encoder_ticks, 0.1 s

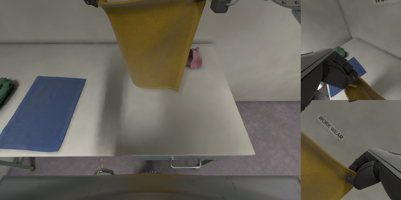R joints 78 41 -50 128 35 -82 55, 517 -116 1273, 55 16 -82, 79 23 57, 0, tips 12 45 122, 20 54 125, 4 57 125. L joints 136 13 -112 89 95 -103 151, 514 128 1272, 34 -6 -94, -17 -99 0, 0, tips 13 -44 123, 21 -51 124, 3 -55 126. Torso joints 382. Base. Head 0 57. Camera 115 1 1424, 54 0 -84, 0 -100 0
2931,2513,1481,3508,2444,1111,2669,0,12,45,122,20,54,125,4,57,125,3592,2193,769,3062,3132,874,3761,0,13,-44,123,21,-51,124,3,-55,126,382,0,0,2048,2048,2699

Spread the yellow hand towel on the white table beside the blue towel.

2926,2521,1485,3510,2446,1115,2668,0,18,69,109,20,35,116,4,47,121,3591,2187,769,3058,3133,871,3761,0,19,-71,109,19,-35,115,4,-44,120,382,5,40,2050,2048,2699
